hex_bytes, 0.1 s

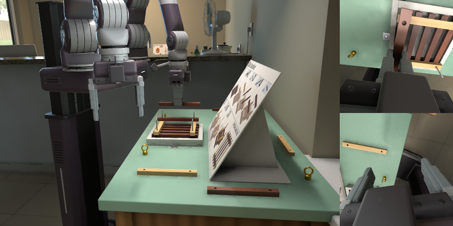R -127 164 658, 1 100 0, -97 1 -26, 94. L 27 223 1042, 0 100 1, -18 1 -98, 15. Base. Camera 338, -1 25 97, 100 2 0

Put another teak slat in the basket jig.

8008008008008008000008058FD7FF8028047F1FFF800800800
